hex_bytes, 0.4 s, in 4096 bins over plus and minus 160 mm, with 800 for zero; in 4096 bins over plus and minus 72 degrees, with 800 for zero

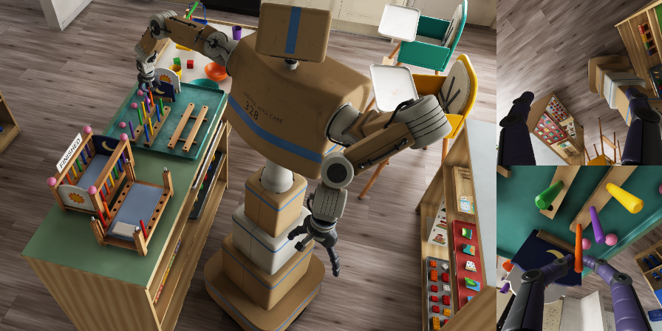R -418 1308 1579, -11 94 33, -95 0 -32, 7, tips 0 -13 146, 0 11 147. L 204 984 548, 0 100 0, -72 0 69, 126, tips 0 75 146, 0 -74 147. Base. Camera 1439, 3 76 65, 100 -4 0

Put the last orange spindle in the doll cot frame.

6AE8093C6800800800FFF8008008008008008007FB8017FF800800800000800800800800800800800800800
